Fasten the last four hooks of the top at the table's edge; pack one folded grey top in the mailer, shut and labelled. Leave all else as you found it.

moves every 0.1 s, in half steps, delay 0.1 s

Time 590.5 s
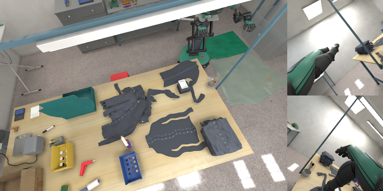C564 R647772549516570431516429431096t515488623i521606624m504606625r488606622l472603603e574776655 L757773557491571430509571570000t564405579i523419605m505416611r487421606l468431591e790809668

hold
hold
hold
hold
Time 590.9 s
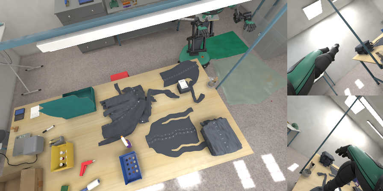C564 R647772549516570431516429431096t515488623i521606624m504606625r488606622l472603603e574776655 L757773557491571430509571570000t564405579i523419605m505416611r487421606l468431591e791809668

hold
hold
hold
B500501499
B501505497
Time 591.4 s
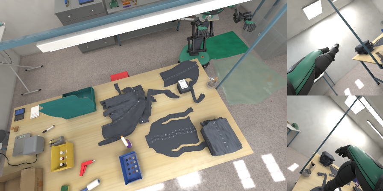C564 R647772549516570431516429431096t515488623i521606624m504606625r488606622l472603603e574776655 L757773557491571430509571570000t564405579i523419605m505416611r487421606l468431591e791809668

B501511493
B502517489
B503523485
B504529482
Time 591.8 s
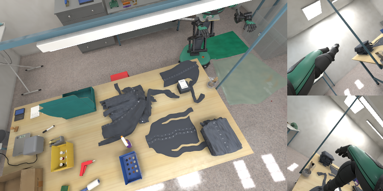C564 R648773549515570431515429431096t515488623i521606624m504606625r488606622l472603603e577776657 L758773555490571430510571570000t564405579i523419605m505416611r487421606l468431591e794809666

B505535479
B506540475
B507545471
B507549468
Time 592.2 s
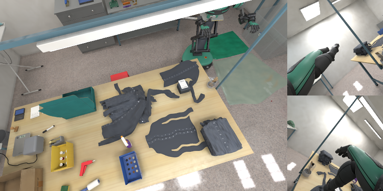C564 R653772551512570430512429431096t515488623i521606624m504606625r488606622l472603603e589776662 L763773552487571431514571569000t564405579i523419605m505416611r487421606l468431591e806809659

B508554466
B509558464
B510562461
B510564459
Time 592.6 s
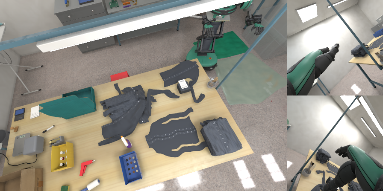C564 R661772553505570429505429430096t515488623i521606624m504606625r488606622l472603603e609776670 L771773544481571432520571568000t564405579i523419605m505416611r487421606l468431591e824809647

B511567457
B511570455
B511572454
B511573453
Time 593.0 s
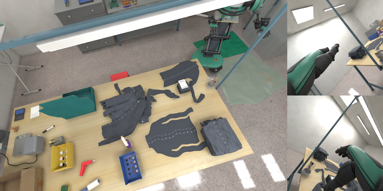C564 R674772554496570429496429430096t515488623i521606624m504606625r488606622l472603603e634776676 L782773531472571435529571565000t564405579i523419605m505416611r487421606l468431591e845809628

B512574453
B513574453
B512574453
B512573454
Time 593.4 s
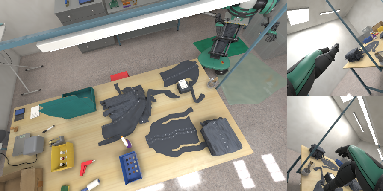C564 R685772554488570430488429431096t515488623i521606624m504606625r488606622l472603603e663776680 L790773519465571439536571561000t564405579i523419605m505416611r487421606l468431591e866809605

B512572454
B512570455
B511568456
B510566458
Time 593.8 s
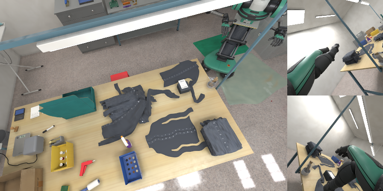C564 R699772552478570433478429433096t515488623i521606624m504606625r488606622l472603603e692776680 L797773502456571444544571555000t564405579i523419605m505416611r487421606l468431591e883809579

B509563460
B509559463
B508555465
B508551468
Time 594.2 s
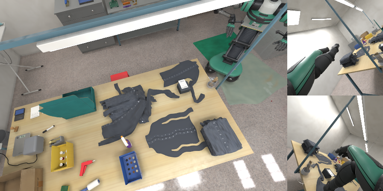C564 R710772549470570436471429436096t515488623i521606624m504606625r488606622l472603603e717776678 L802773488450571450550571550000t564405579i523419605m505416611r487421606l468431591e896809556

B507546470
B506541474
B505536477
B504531481
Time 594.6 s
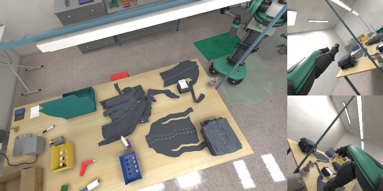C564 R716772546466570438466429438096t515488623i521606624m504606625r488606622l472603603e735776674 L803773478447571454554571546000t564405579i523419605m505416611r487421606l468431591e903809537

B503525484
B502519488
B502513492
B501507496
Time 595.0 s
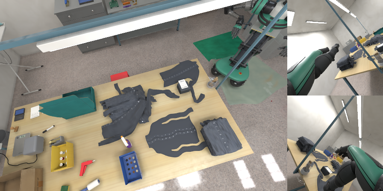C564 R721772544462571440463429440096t515488623i521606624m504606625r488606622l472603603e745776671 L805773471444571457556571543000t564405579i523419605m505416611r487421606l468431591e907809526

B501503498
B501505498
B503510497
B505517495
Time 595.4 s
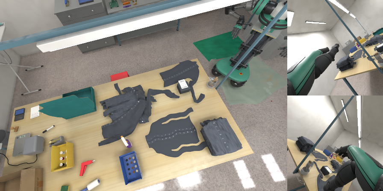C564 R722772544462570440462429441096t515488623i521606624m504606625r488606622l472603603e747776670 L804773470444571457557571542000t564405579i523419605m505416611r487421606l468431591e908809524

B508522493
B510528491
B512533490
B513538488
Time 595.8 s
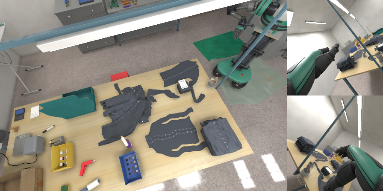C564 R724772539461570441461429441096t515488623i521606624m504606625r488606622l472603603e752776664 L806773465443571458557571542000t564405579i523419605m505416611r487421606l468431591e910809515

B514542487
B516547485
B518551484
B520556482
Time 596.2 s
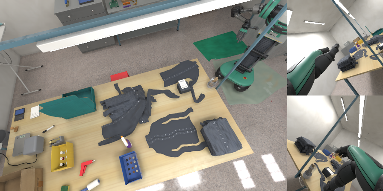C564 R731772528459570442459429443096t515488623i521606624m504606625r488606622l472603603e763776652 L809773450442571460559571539000t564405579i523419605m505416611r487421606l468431591e915809498

B521559481
B522563480
B523565480
B524569479
